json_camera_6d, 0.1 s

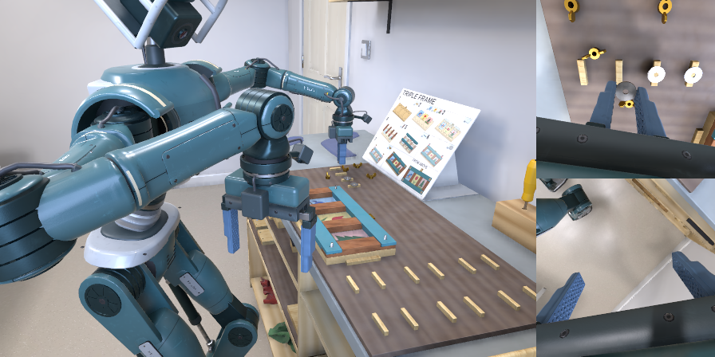R 1 110 599, 2 93 37, 89 15 -43, 110. L 246 -65 1358, 3 93 37, 0 37 -93, 25. Base. Camera 515, -2 -93 -36
{"right": {"position": [0.001, 0.110, 0.599], "rotation": [0.452, -0.340, 0.825, 0.892, 0.147, -0.428], "gripper": 0.110}, "left": {"position": [0.246, -0.065, 1.358], "rotation": [1.000, -0.024, -0.008, 0.002, 0.367, -0.930], "gripper": 0.025}, "base": [0.000, 0.000, 0.000]}

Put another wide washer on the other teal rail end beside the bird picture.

{"right": {"position": [0.001, 0.110, 0.599], "rotation": [0.452, -0.340, 0.825, 0.892, 0.146, -0.428], "gripper": 0.110}, "left": {"position": [0.239, -0.070, 1.326], "rotation": [1.000, -0.023, -0.007, 0.002, 0.367, -0.930], "gripper": 0.020}, "base": [0.000, 0.000, 0.000]}
